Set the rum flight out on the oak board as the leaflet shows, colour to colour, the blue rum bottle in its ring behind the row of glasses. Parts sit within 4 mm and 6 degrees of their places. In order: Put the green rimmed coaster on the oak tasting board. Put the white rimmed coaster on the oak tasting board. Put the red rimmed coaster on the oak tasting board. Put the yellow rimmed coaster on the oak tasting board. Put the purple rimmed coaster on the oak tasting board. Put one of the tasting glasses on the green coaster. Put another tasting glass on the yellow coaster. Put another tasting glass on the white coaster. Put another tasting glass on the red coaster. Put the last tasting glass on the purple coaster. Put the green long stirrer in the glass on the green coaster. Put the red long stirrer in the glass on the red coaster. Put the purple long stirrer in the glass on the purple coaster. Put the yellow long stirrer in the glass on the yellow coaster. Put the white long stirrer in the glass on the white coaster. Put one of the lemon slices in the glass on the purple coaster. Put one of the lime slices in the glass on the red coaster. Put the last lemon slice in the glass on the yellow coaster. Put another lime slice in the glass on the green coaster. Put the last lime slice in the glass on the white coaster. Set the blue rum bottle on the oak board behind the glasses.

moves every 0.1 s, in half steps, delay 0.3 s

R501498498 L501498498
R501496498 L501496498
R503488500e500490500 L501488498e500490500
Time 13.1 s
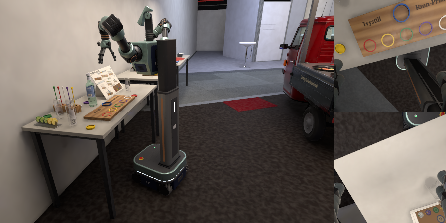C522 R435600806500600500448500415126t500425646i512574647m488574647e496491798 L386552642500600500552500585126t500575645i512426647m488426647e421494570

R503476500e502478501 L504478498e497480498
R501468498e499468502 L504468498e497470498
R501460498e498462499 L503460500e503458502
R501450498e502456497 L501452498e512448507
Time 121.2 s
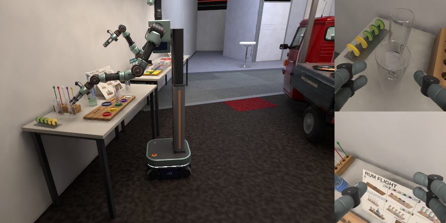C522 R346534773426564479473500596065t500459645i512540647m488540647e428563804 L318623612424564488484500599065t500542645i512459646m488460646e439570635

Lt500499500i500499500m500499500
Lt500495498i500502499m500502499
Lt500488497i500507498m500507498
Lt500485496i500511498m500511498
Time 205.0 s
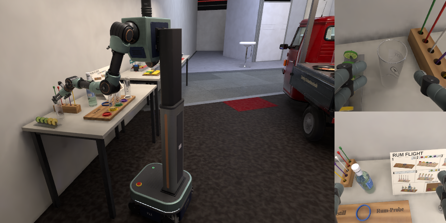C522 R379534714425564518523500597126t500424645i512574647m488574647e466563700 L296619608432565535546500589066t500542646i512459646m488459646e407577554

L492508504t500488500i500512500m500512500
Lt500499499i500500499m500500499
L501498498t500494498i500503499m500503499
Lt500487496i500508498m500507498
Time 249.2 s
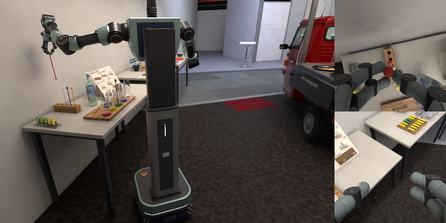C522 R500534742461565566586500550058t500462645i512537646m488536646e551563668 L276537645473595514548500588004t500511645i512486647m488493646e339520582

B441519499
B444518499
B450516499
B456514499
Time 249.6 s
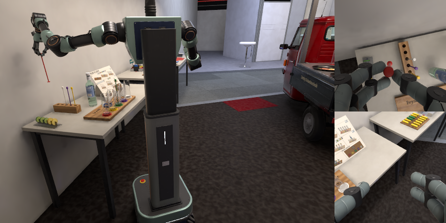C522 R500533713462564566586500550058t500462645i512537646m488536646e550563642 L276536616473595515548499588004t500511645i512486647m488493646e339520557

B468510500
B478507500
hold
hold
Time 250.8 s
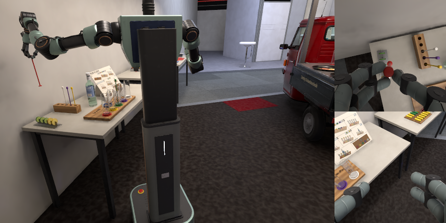C522 R500533691462564567587500550058t500462645i512537646m488536646e550563620 L276536595473595515548499588004t500511645i512486647m488493646e339520535

L504498501
L511502509500506500500
L521506522500512500500
L534514544500518500500
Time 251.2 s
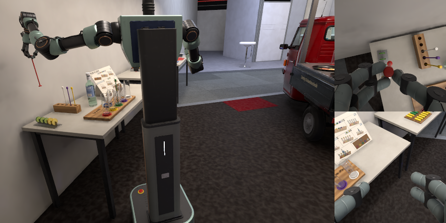C522 R500534692462564566587500550058t500462645i512537646m488536646e550563620 L276537596473595515548500588004t500511645i512486647m488493646e339520536

L544520560500524500500
L557530567499530502500
L568540563500534503500
L579548552502536501500
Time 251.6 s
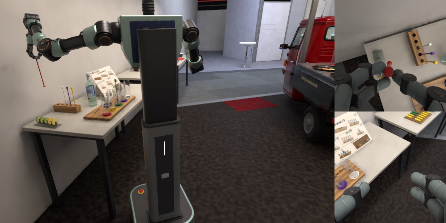C522 R500533691462564566587500550058t500462645i512537646m488536646e550563620 L282540605476595518559499580004t500511645i512486647m488493646e340525541

L584548538501536498500
L593538527501536498500
L600526522500536500500
L603514517500536500500
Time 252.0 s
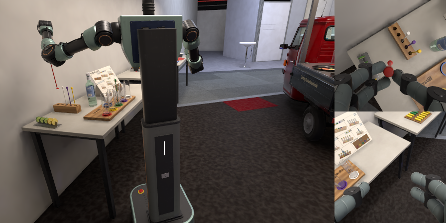C522 R500533692462564566587500550058t500462645i512537646m488536646e550563620 L298551617481595524578500562004t500511645i512486647m488493646e343532541

L611506513501536498500
L612498506501534498500
L610494499500534497500
L609492494500534497500
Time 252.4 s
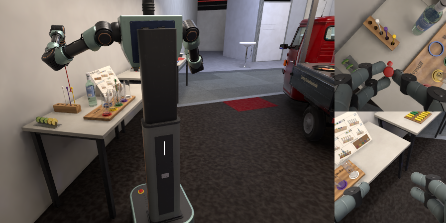C522 R500533692462564566587500550058t500462645i512537646m488536646e550563620 L320555622487595529592501539004t500511645i512486647m488493646e344536536

L608492488500534500500
L609492481500532500500
L605492476500532497500
L603494469500532497500
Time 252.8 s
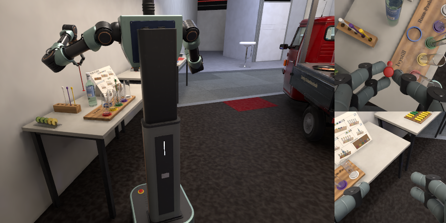C522 R500533692462564566587500550058t500462645i512537646m488536646e550563620 L344554621495595531599501514004t500511645i512486647m488493646e345538534

L598496465498530499500
L590498463500528500500
L574498467501524498500
L552502472498518499500
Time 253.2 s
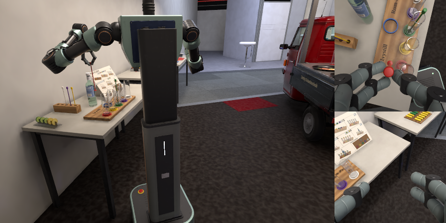C522 R500533692462564566587500550058t500462645i512537646m488536646e550563620 L367553616502595531600501491004t500511645i512486647m488493646e346540533

L532504482498512499500
L516504490
hold
hold
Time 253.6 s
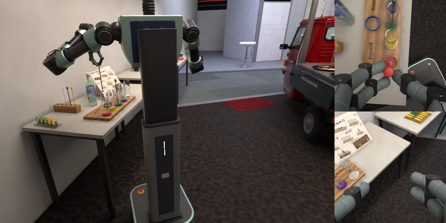C522 R500533692462564566587500550058t500462645i512537646m488536646e550563620 L379554610507595530597501477004t500511645i512486647m488493646e347542533

hold
hold
hold
L500498497
hold
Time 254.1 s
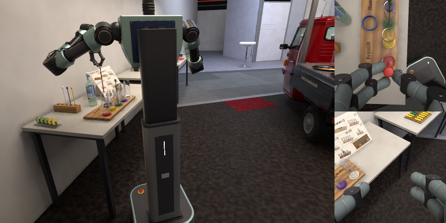C522 R500533692462564566587500550058t500462645i512537646m488536646e550563620 L379554610507595530597500476004t500511645i512486647m488493646e347541532

hold
L501500496
hold
hold
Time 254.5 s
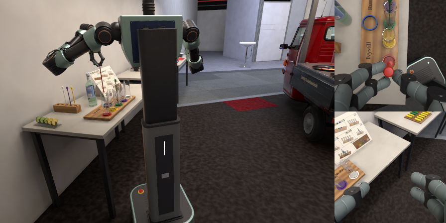C522 R500533692462564566587500550058t500462645i512537646m488536646e550563620 L379554610507595530597500476004t500511645i512486647m488493646e346541532

L500504497504500501500
L500512497506500502500
L501516496
L501518496
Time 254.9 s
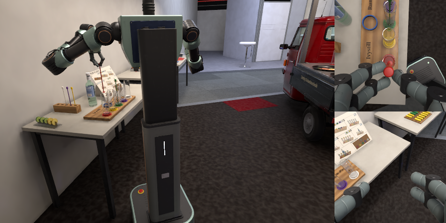C522 R500534692462564566587500550058t500462645i512537646m488536646e550563620 L379555610507595531597501476004t500511645i512486647m488493646e345538529

L500522497
L501526498
L502536497
L502550497
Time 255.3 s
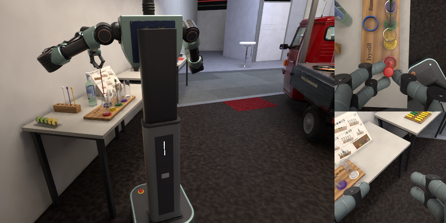C522 R500533692462564566587500550058t500462645i512537646m488536646e550563620 L379560610506594532597502476004t500511645i512486647m488493646e344535525

L501566496
L500576497
L499582494
L501578493
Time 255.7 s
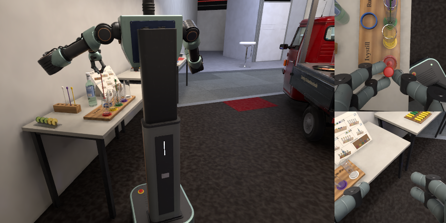C522 R500533692462564566587500550058t500462645i512537646m488536646e550563620 L379571610506594532597501476004t500511645i512486647m488493646e348541521

L499572492
L501556493
L499540494
L500524497
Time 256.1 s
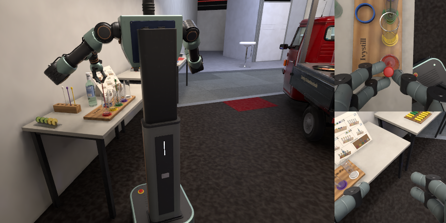C522 R500533692462564566587500550058t500462645i512537646m488536646e550563620 L379588609507594532597501476004t500511645i512486647m488493646e357553515

L501516498
L501512498
hold
Lt500499500i500504499
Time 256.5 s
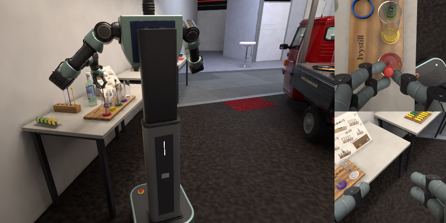C522 R500533692462564566587500550058t500462645i512537646m488536646e550563620 L379595609506594532597501476004t500511645i512486647m488493646e362558514

L500500497i500501500
L500502497t500501500i500499500m500499500
Lt500502500i500498500m500497500
Lt500504500i500497500m500496500
Lt500505500i500496500m500495500
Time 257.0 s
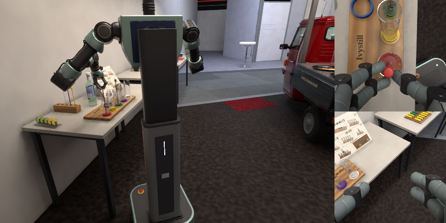C522 R500533692462564566587500550058t500462645i512537646m488536646e550563620 L379596609506594532597502476005t500511645i512485647m488493646e363559513

Lt500508500i500494499m500490500
Li500497499m500491501
hold
Lt500502500m500496501
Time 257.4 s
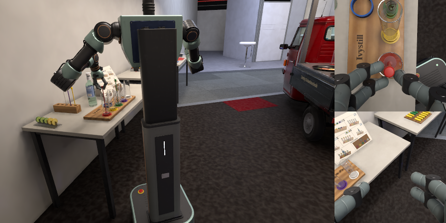C522 R500533692462564566587500550058t500462645i512537646m488536646e550563620 L379596609506594532597502476013t500515645i512482647m488489646e363559513

L499490494
L497476490t500502500m500498500
L497466488t500503500i500498500m500497500
L494460488501498498500
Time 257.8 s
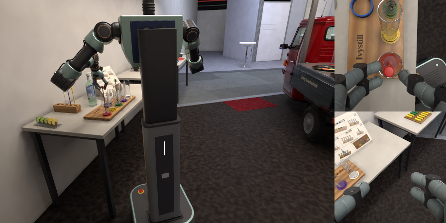C522 R500533692462564566587500550058t500462645i512537646m488536646e550563620 L379596609506594532597501476023t500520645i512480646m488481647e362558513

L482462501501492498500
L468464518500486500500
L453466537501478498500
L439464552501472498500
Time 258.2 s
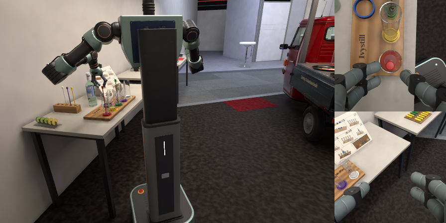C522 R500533692462564566587500550058t500462645i512537646m488536646e550563620 L377589607506594533597502478028t500523645i512478646m488479647e350542512

L428460560500466500500
L426460562500464500500
L424462562500462500500
L425466560499462502500
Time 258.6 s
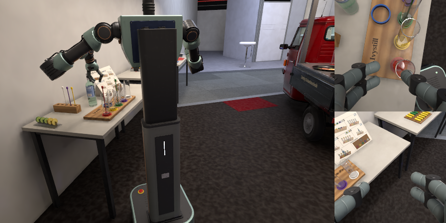C522 R500533692462564566587500550058t500462645i512537646m488536646e550563620 L365582616501594534600500496029t500523645i512478646m488478647e353550523

L420474554499462502500
L413486546497464500500
L404500534497466500500
L397514524497468500500
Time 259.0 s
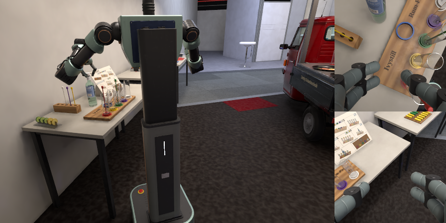C522 R500533692462564566587500550058t500462645i512537646m488536646e550563620 L348574630493595532597499524029t500523645i512478646m488478647e358557544

L394524516497468500500
L396530513499468502500
L401536514500468503500
L405542517502468504500
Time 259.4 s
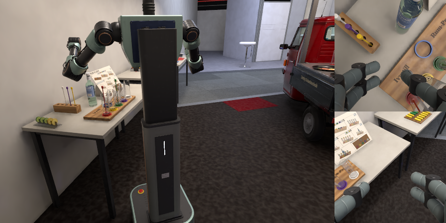C522 R500533692462564566587500550058t500462645i512537646m488536646e550563620 L327575637487596527588499547029t500523645i512478646m488478647e358554555

L421550520502472504500
L441556520502478504500
L465548513502486504500
L482538506
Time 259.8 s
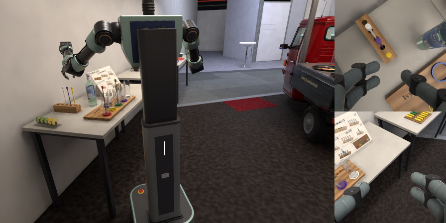C522 R500533692462564566587500550058t500462645i512537646m488536646e550563620 L305584641481596523575499566029t500523645i512478646m488478647e359549565

L493522502
L498506499500500503500
hold
hold
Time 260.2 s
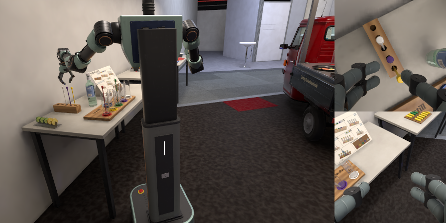C522 R500533692462564566587500550058t500462645i512537646m488536646e550563620 L298594644479595521569499572029t500523645i512478646m488478647e360547570

L502500497
L503502500500494500500
L502506501500490500500
L500512503500490500500
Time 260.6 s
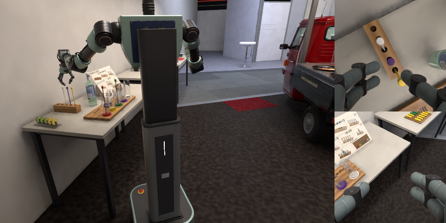C522 R500533692462564566587500550058t500462645i512537646m488536646e550563620 L298595645478595522569500572029t500523645i512478646m488478647e360547570

L500522503500490500500
L496530505502492501500
L493532505t500497500i500504500m500504500
L493528505t500496500m500505500
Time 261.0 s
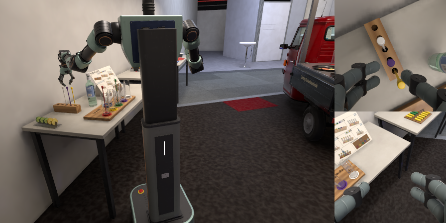C522 R500533692462564566587500550058t500462645i512537646m488536646e550563620 L298597645477595520564500577029t500523645i512478646m488478647e362547572

L496520502t500496500i500504500m500505500
L500510500t500496500i500505500m500505500
Lt500496500m500505500
Lt500496500i500504500m500505500
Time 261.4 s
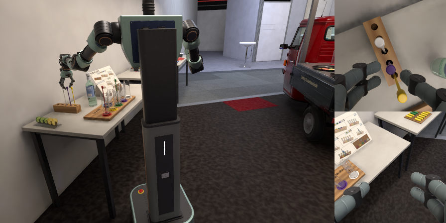C522 R500533692462564566587500550058t500462645i512537646m488536646e550563620 L296604647476595520562499578023t500521645i512481646m488481647e363545575

Lt500496500i500505500m500505500
Lt500496500m500505500
Lt500496500i500505500m500505500
Lt500496500i500505500m500505500
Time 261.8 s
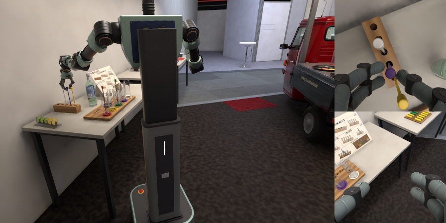C522 R500533692462564566587500550058t500462645i512537646m488536646e550563620 L296605647476595520562500578014t500516645i512485646m488487647e363545575

Lt500501500i500500499m500505500
Lt500498499i500502499m500501499
Lt500497499i500503499m500501499
Lt500496499
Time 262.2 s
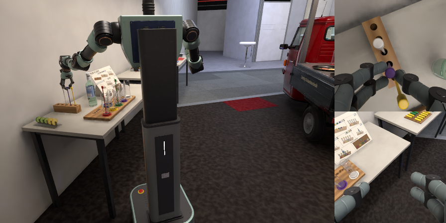C522 R500533692462564566587500550058t500462645i512537646m488536646e550563620 L296605647476595520562500578006t500513646i512488647m488492647e363545575

Li500504499
hold
Lm500501500
hold
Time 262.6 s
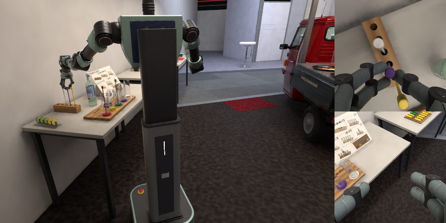C522 R500533692462564566587500550058t500462645i512537646m488536646e550563620 L296605647476595520562500578005t500513645i512487647m488494646e363545575

L504496498
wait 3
L502486497
L502472497
L502464497
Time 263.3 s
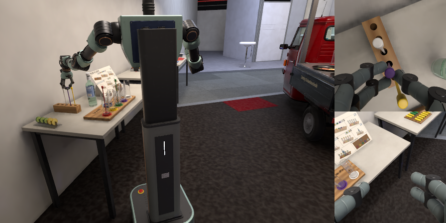C522 R500533692462564566587500550058t500462645i512537646m488536646e550563620 L296605647476595520562500578005t500513645i512487647m488494646e363545575

L502458497
L502450497
L501442498
L503442502500502500500
